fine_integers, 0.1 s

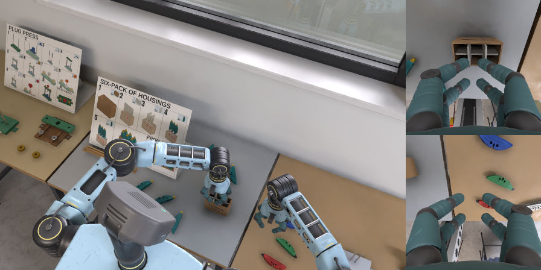R 403 -300 140, 1 0 -100, -12 -99 0, 26, tips 19 -21 131, 19 21 131, -19 21 131, -19 -21 131. L 462 -95 104, 0 1 -100, -12 -99 -1, 12, tips 19 14 131, 19 -14 131, -19 -13 131, -19 13 131. Base. Camera -229 -246 1290, 61 18 -77, 31 -95 2
40302,-29956,14046,-31317,1884,-75,2562,1858,-2091,13127,1857,2091,13108,-1857,2105,13098,-1857,-2076,13102,46151,-9467,10400,-31238,1862,27,1155,1855,1384,13079,1857,-1391,13108,-1857,-1291,13075,-1857,1276,13065,0,0,0

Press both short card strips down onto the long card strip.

40309,-29981,14044,-31323,1883,-80,2615,1858,-2093,13125,1857,2105,13112,-1857,2115,13092,-1857,-2066,13090,46113,-10119,9832,-31357,1895,-1,1241,1855,1465,13073,1857,-1418,13136,-1857,-1419,13073,-1857,1304,13073,-3,20,1
